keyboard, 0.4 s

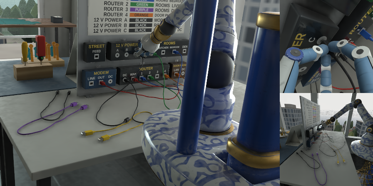R 18 306 1500, -45 61 65, 36 79 -50, 3, tips 0 -4 143, 11 5 145, -11 5 145. Base. Camera 1315, 2 32 95, 100 -7 0

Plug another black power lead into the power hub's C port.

> a4 w5 z13 thumb 0 10 -8 index 5 -3 5 middle -6 -5 5
